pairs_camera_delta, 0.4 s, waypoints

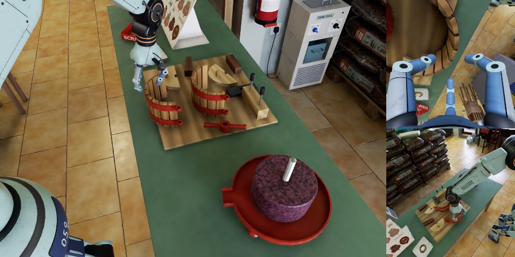R -160 -159 948, -12 68 72, -98 1 -18, 64, tips 0 -40 146, 34 20 147, -35 20 147. Base. Camera 1491, -3 -67 -74

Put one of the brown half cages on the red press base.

position x=+1 y=+28 z=+27 grip=+1 thumb thumb_x=+0 thumb_y=+0 thumb_z=+0 index index_x=+0 index_y=+0 index_z=+0 middle middle_x=+0 middle_y=+0 middle_z=+0 | base forward=+0 left=+0 turn_left=+0.0
